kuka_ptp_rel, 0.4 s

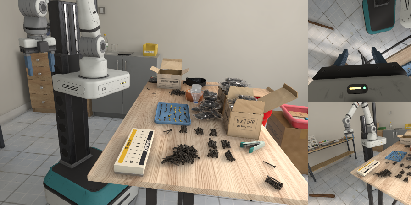R joints 71 10 123 -4 52 -61, 171 -371 229, -8 6 -100, 13 99 5, 71. Torso joints 470. Base. Camera 970 -876 412, -48 81 -33, 85 52 4

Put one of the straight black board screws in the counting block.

PTP_REL {A1 -13.59, A2 -1.05, A3 2.57, A4 0.69, A5 5.08, A6 20.46}
GRIP(12.5)
SET_base({forward 1.0, left 0.0, turn_left 0.00})
